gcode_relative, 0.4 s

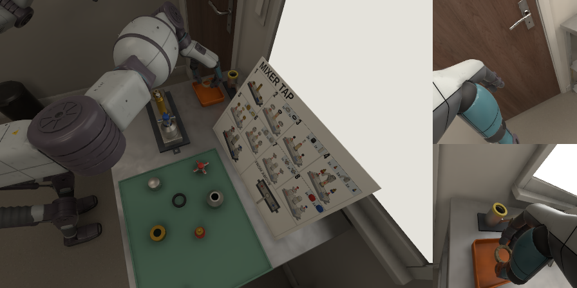R 927 -22 61, 1 1 -100, 80 -60 0, 34, tips 21 31 153, 33 85 154, 9 85 154. L 706 475 205, 0 0 -100, -100 0 0, 119, tips 22 14 152, 30 -130 154, 6 -130 154. Base. Camera 691 -611 618, 23 47 -85, 91 -41 2

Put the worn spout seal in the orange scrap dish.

T1 G91 G1 X-1.5 Y2.6 Z-27.1 A0.0 B0.0 C0.0 S18.9
